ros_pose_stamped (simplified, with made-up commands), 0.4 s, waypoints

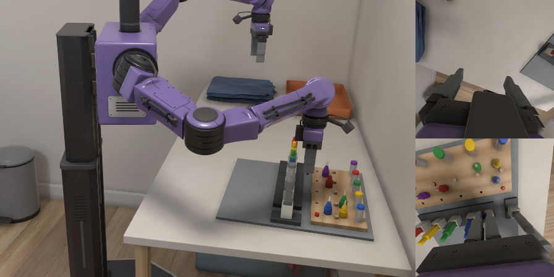R 540 -345 931, 0 0 -100, -31 -95 0, 10. L 502 241 1102, 0 0 -100, 0 -100 0, 94. Base. Camera 115 -1522 1506, 11 92 -38, 99 -11 4
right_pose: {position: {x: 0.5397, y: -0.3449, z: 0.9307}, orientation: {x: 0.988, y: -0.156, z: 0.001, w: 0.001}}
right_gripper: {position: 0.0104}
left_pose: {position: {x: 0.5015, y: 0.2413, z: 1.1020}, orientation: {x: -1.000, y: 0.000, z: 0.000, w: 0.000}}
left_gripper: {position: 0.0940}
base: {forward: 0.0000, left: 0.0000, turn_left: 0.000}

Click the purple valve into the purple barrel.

right_pose: {position: {x: 0.4949, y: -0.3384, z: 0.9497}, orientation: {x: 0.988, y: -0.156, z: -0.004, w: 0.000}}
right_gripper: {position: 0.0000}
left_pose: {position: {x: 0.5014, y: 0.2414, z: 1.1020}, orientation: {x: -1.000, y: 0.000, z: 0.000, w: 0.000}}
base: {forward: 0.0001, left: 0.0000, turn_left: 0.000}
